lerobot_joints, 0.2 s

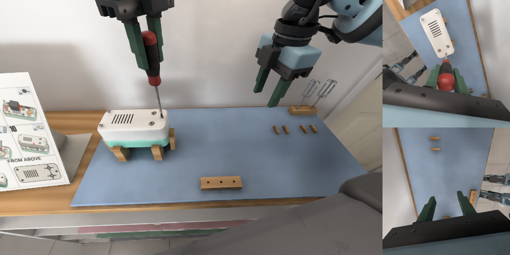R joints 143 56 -94 112 -70 102 -33, 439 -278 208, 0 0 -100, -100 0 0, 52. L joints 164 -1 -118 67 -37 89 95, 493 -19 304, 1 1 -100, 65 -76 0, 31. Torso joints 404. Base. Head -15 48. Camera 191 -20 427, 65 -17 -74, -26 -97 0
{"right_j1.pos": 142.9, "right_j2.pos": 56.4, "right_j3.pos": -93.6, "right_j4.pos": 111.5, "right_j5.pos": -69.6, "right_j6.pos": 101.6, "right_j7.pos": -33.3, "right_grip.pos": 47, "left_j1.pos": 164.5, "left_j2.pos": -0.8, "left_j3.pos": -118.3, "left_j4.pos": 66.8, "left_j5.pos": -36.9, "left_j6.pos": 89.2, "left_j7.pos": 95.1, "left_grip.pos": 28, "t1.pos": 403.8, "forward.pos": 0.0, "left.pos": 0.0, "turn_left.pos": 0.0, "pan.pos": -14.9, "tilt.pos": 48.0}

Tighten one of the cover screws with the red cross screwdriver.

{"right_j1.pos": 142.9, "right_j2.pos": 56.3, "right_j3.pos": -93.6, "right_j4.pos": 111.4, "right_j5.pos": -69.5, "right_j6.pos": 101.6, "right_j7.pos": -33.4, "right_grip.pos": 47, "left_j1.pos": 160.7, "left_j2.pos": 0.7, "left_j3.pos": -112.3, "left_j4.pos": 66.6, "left_j5.pos": -42.6, "left_j6.pos": 91.7, "left_j7.pos": 69.6, "left_grip.pos": 16, "t1.pos": 403.6, "forward.pos": 0.0, "left.pos": 0.0, "turn_left.pos": 0.0, "pan.pos": -14.9, "tilt.pos": 48.0}
